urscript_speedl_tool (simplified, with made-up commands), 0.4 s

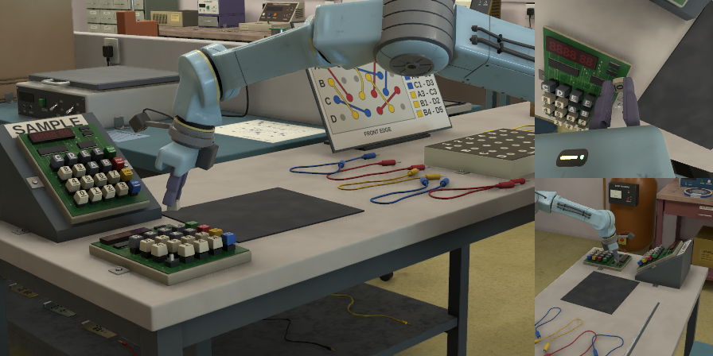R -150 331 1329, -31 95 6, 23 1 97, 15. Camera 1259, 0 23 97, 100 2 0

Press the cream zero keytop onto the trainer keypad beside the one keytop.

speedl(in_tool([-0.058, -0.286, -0.036, 0.46, 0.00, -1.42]), a=5)
rq_move(255)
